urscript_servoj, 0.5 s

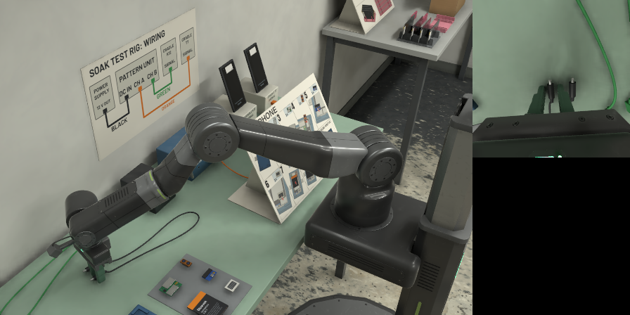R joints -49 76 40 0 64 -25, 578 490 13, 0 0 -100, 96 -28 0, 22. Torso joints 505. Base. Camera -215 1075 1074, 43 -68 -60, -85 -53 -1
servoj([-0.8488, 1.3238, 0.6945, -0.0002, 1.1197, -0.4420])
rq_move(205)
set_torso([0.505])
set_base([0.000, 0.000, 0.0000])

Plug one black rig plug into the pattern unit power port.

servoj([-0.8477, 1.3170, 0.6911, 0.0007, 1.1333, -0.4435])
rq_move(255)
set_base([0.000, 0.000, -0.0001])
